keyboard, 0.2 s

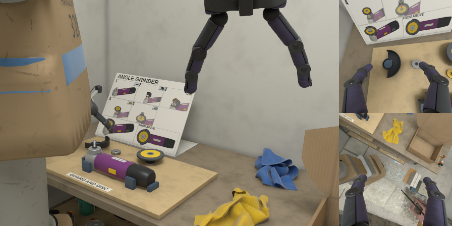R 104 81 466, 17 93 32, 98 -13 -16, 126, tips 0 -74 146, 0 74 147. L -251 409 1279, 26 77 58, 82 15 -56, 108, tips 0 63 146, 0 -62 147. Base. Camera 1316, 1 27 96, 100 -4 0

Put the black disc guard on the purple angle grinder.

L> d3 f8 w4 x15 thumb 0 -4 0 index 0 9 0
